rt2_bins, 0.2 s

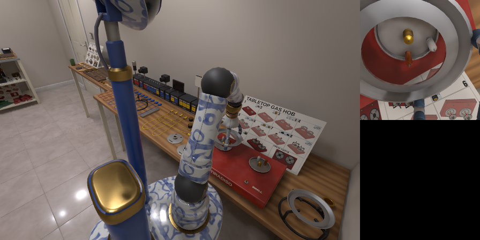R 480 182 126, 14 9 -99, 80 58 17, 142, tips 0 -105 130, 65 36 148, -65 36 148. Base. Camera -190 -265 731, 50 66 -56, 80 -59 1

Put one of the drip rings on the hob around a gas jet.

0 125 132 126 128 129 128 7 128 128 128 128 128 128 128 128 128 128 128 128
